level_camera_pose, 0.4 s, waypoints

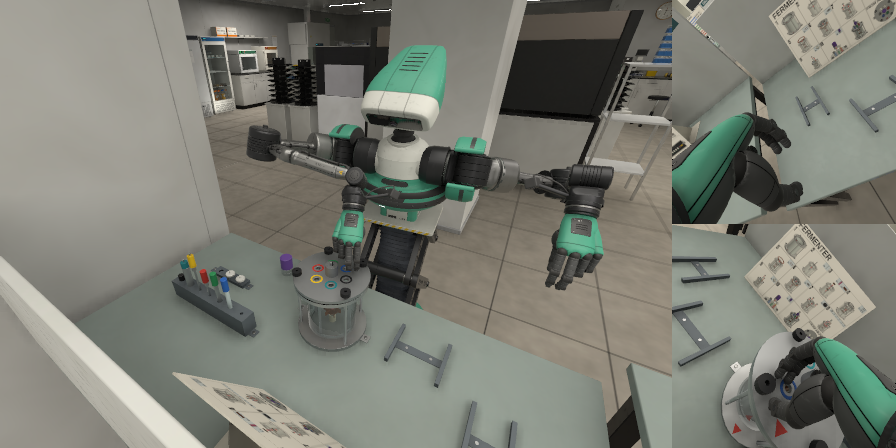R 45 502 651, 0 100 -1, -21 -1 -98, 25, tips 15 27 124, 24 66 125, 6 67 125, -10 41 66, -21 39 59. L 476 440 519, -1 100 0, 45 0 89, 46, tips 15 -16 124, 24 -77 125, 6 -77 125, -10 -40 66, -22 -39 60. Base. Camera 703, 0 51 86, 100 1 0
R511626413500600499479499402025t500500500i500500500m500500500r500500500l500500500 L619610380499600500545500589046t500500500i500500500m500500500r500500500l500500500 B500500500

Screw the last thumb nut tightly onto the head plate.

R523626411500600499479499402024m500501500
